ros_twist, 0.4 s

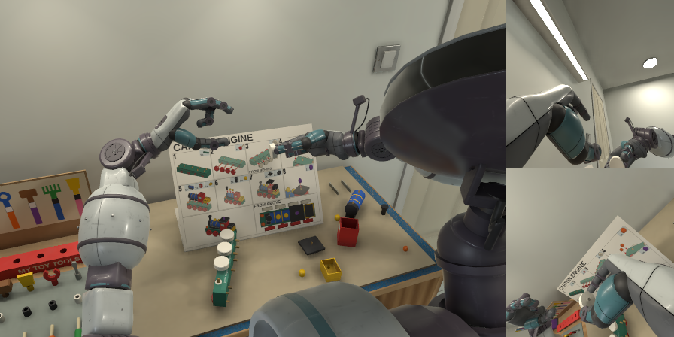R 726 -30 293, 8 99 -11, 84 -12 -53, 19, tips 22 30 154, 23 84 155, 9 56 79. L 759 105 367, -16 -96 -22, -32 26 -91, 35, tips 21 -20 153, 21 -96 154, 9 -55 92. Base. Camera -66 326 822, 78 -28 -56, -33 -94 2

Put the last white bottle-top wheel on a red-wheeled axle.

right_twist: {linear: {x: 0.040, y: 0.135, z: 0.107}, angular: {x: 0.62, y: 0.06, z: -0.13}}
right_gripper: {position: 0.004}
right_thumb: {thumb_x: 0.000, thumb_y: 0.000, thumb_z: 0.000}
right_index: {index_x: 0.000, index_y: 0.000, index_z: 0.000}
right_middle: {middle_x: 0.000, middle_y: 0.000, middle_z: 0.000}
left_twist: {linear: {x: 0.000, y: -0.004, z: -0.001}, angular: {x: 0.00, y: 0.00, z: 0.00}}
left_gripper: {position: 0.035}
left_thumb: {thumb_x: 0.000, thumb_y: 0.000, thumb_z: 0.000}
left_index: {index_x: 0.000, index_y: 0.000, index_z: 0.000}
left_middle: {middle_x: 0.000, middle_y: 0.000, middle_z: 0.000}
cmd_vel: {linear: {x: 0.000, y: 0.000}, angular: {z: 0.000}}
